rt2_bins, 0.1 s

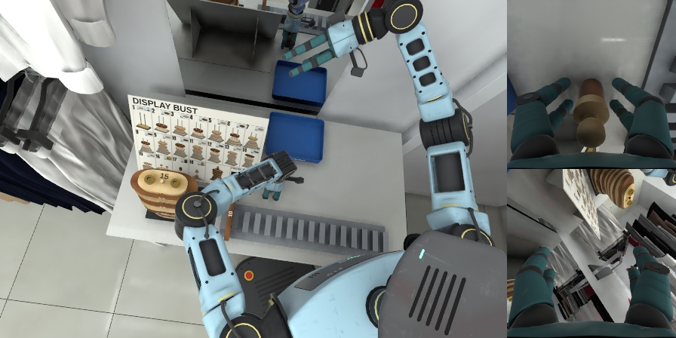R 585 -86 475, 23 74 -64, -52 65 56, 112, tips 19 -66 131, 19 66 131, -19 66 131, -19 -66 131. L 417 -21 22, 0 0 -100, -88 48 0, 56, tips 19 36 131, 19 -37 131, -19 -36 131, -19 36 131. Base. Camera 203 226 1006, 28 -20 -94, -35 -93 9

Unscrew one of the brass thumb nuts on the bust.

0 128 128 128 128 128 128 0 128 128 128 128 128 128 128 128 128 128 128 128 128 128 144 128 128 127 126 128 128 128 128 128 128 128 128 128 128 128 128 128 128 128
